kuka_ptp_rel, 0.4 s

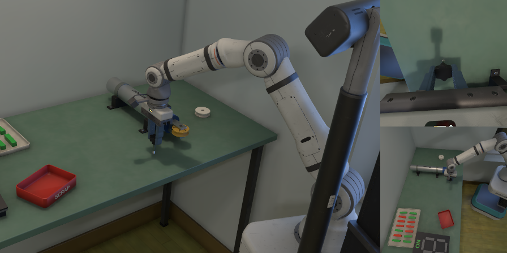R joints -37 36 85 1 59 -72, 538 366 64, -1 0 -100, 94 33 -1, 32. Torso joints 379. Camera -828 774 900, 82 -32 -48, -31 -95 10

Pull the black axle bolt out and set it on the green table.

PTP_REL {A1 0.01, A2 0.23, A3 0.15, A4 0.01, A5 -0.38, A6 -0.01}
GRIP(0.2)
